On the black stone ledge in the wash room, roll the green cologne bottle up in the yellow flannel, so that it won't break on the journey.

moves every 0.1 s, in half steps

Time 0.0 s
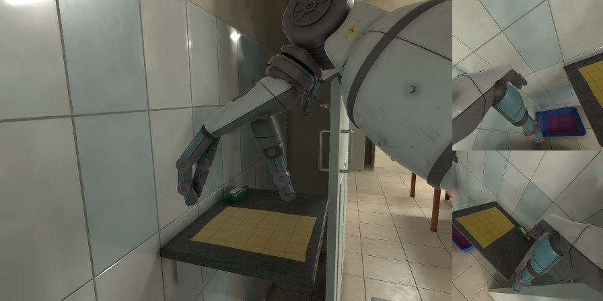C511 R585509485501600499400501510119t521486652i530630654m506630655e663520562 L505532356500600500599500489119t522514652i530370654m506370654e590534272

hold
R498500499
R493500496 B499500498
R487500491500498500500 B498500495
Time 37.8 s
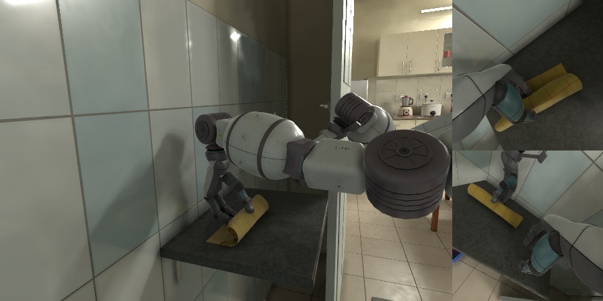C511 R565565468500600500406499534041t521527654i533589655m509588654e669551533 L507578441561574473568433469031t522474654i534422655m509423654e573530369

L500510500496500493500
hold
hold
hold
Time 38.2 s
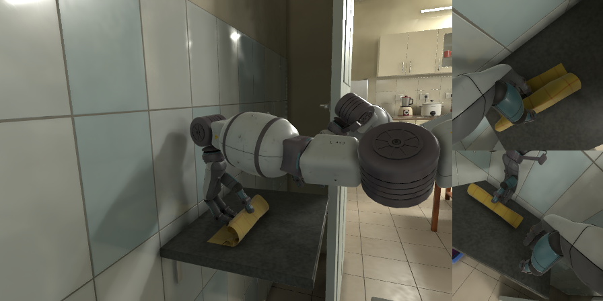C511 R565564468500600500406500534041t521527654i533589655m509588654e670551533 L507578441564572472565430471031t522474654i534422655m509423654e573528372

L496504501503500508500t501477495i499510497m499507497
L494502502506500513500t500488497i499500499m500498499
L491498501508500519500t500502499i500487500m500485500
L488496501510500522500t500509499i499481499m500481500
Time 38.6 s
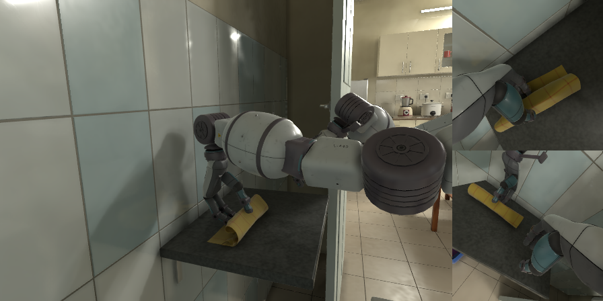C511 R565565468500600500406500534041t521527654i533589655m509588654e670551533 L506577442560576474569435469032t521473654i534420655m509420654e573531368

L488494503512500528500t500512500i500481499m500481500
L491488504513498530500t500508500i500488499m500491500
L496478501511498524500i500496500m500498500
L501468497510500518500i500501500e500504454
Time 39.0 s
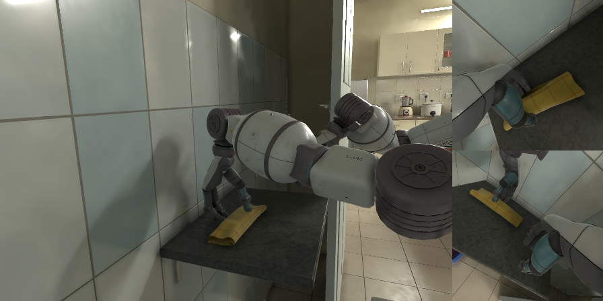C511 R565565468500600500406500534041t521527654i533589655m509588654e670551533 L503575442542589481581454464062t521482653i534400654m509401654e574536357

L508452494510500522500
L518434488512500528500
L539424472513500530500
L556422458513500527500
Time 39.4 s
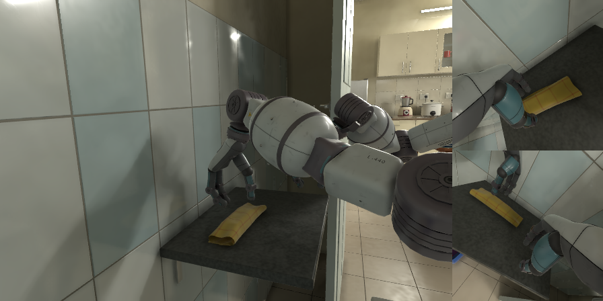C511 R565565468500600500406500534041t521527654i533589655m509588654e670551533 L507563440524596489588473461061t521483653i534401654m509402654e574537342

L563426450512500525500
L561434451511500519500
L548450463507500514500
L530468477504500509500e508492458
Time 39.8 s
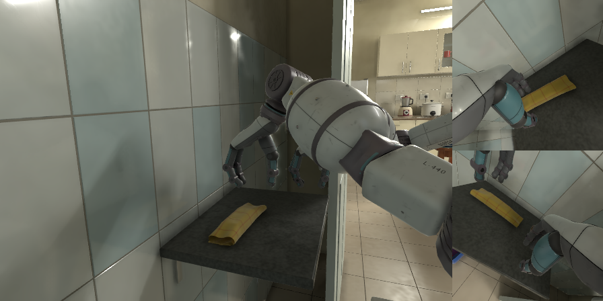C511 R565564468500600500406500534041t521527654i533589655m509588654e670551533 L518549431508600497591492459061t521483653i534401654m509402654e578539324

L515486490
L505496497
hold
hold
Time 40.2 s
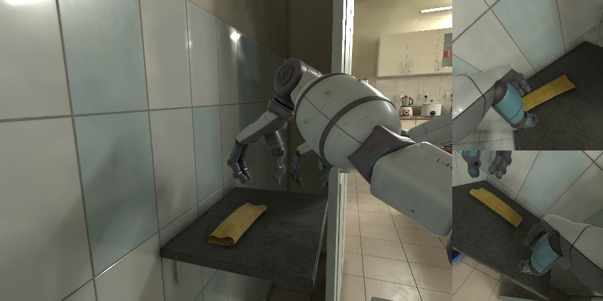C511 R565565468500600500406500534041t521527654i533589655m509588654e670551533 L520547430506600497591493459061t521483653i534401654m509402654e578538322

hold
hold
hold
hold
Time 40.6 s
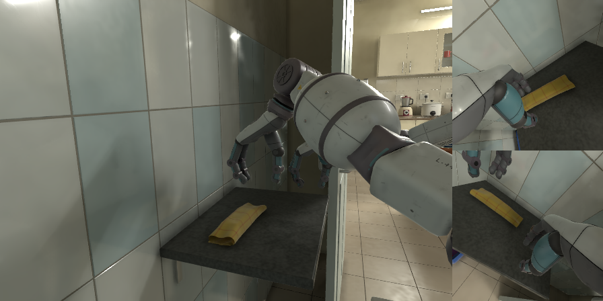C511 R565565468500600500406500534041t521527654i533589655m509588654e670551533 L520547430506600497591493459061t521483653i534401654m509402654e578538322

hold
hold
hold
hold
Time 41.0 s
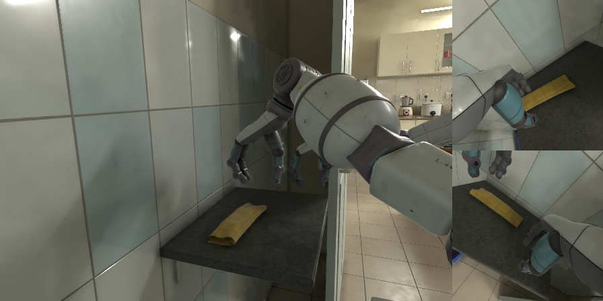C511 R565565468500600500406500534041t521527654i533589655m509588654e670551533 L520547430507600497591493459061t521483653i534401654m509402654e578538322

done
